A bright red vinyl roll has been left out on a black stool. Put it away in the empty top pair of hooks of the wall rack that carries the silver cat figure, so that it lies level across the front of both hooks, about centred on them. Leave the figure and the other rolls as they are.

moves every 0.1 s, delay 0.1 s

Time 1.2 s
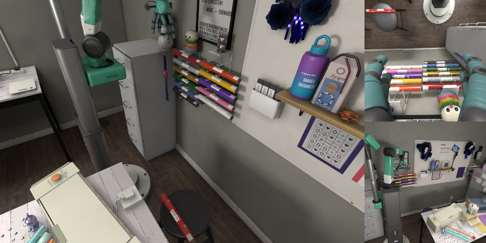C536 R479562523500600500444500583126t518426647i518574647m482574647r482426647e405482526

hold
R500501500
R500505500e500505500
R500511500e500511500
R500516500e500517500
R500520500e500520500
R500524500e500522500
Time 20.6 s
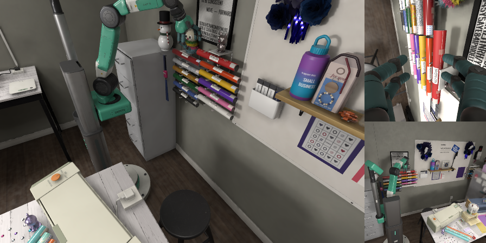C536 R517576530542586528571450549060t519462646i518538647m482538647r482462646e419543523

R500500500
hold
hold
hold
hold
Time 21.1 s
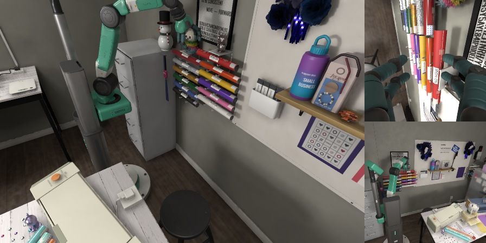C536 R516576530542587528571450549060t519462646i518538647m482538647r482462646e419543523

hold
hold
hold
hold
hold
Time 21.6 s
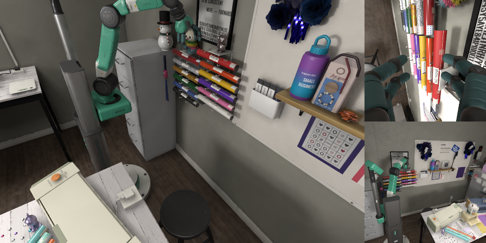C536 R516576530542587528571450549060t519462646i518538647m482538647r482462646e419543523

done
